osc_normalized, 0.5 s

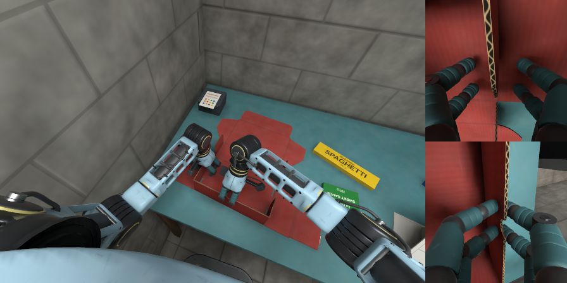R 355 38 871, -34 6 -94, -92 17 34, 0, tips 19 -4 130, 19 9 131, -19 9 131, -19 -4 130. L 466 160 835, 9 -6 -99, 19 98 -4, 47, tips 19 32 131, 19 -32 131, -19 -31 131, -19 31 131. Base. Head 17 54. Camera 121 23 1512, 57 18 -81, 30 -95 0

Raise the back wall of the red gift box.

[0.001, -0.002, -0.024, 0.000, 0.000, 0.000, 1.00, 0.000, 0.014, -0.014, 0.000, 0.008, 0.017, 0.000, 0.010, 0.025, 0.000, 0.019, -0.022, 0.512, -0.086, 0.116, 0.045, 0.016, 0.019, 0.16, 0.000, 0.000, 0.000, 0.000, 0.000, 0.000, 0.000, 0.000, 0.000, 0.000, 0.000, 0.000, 0.000, 0.000, 0.000, 0.000, 0.000]
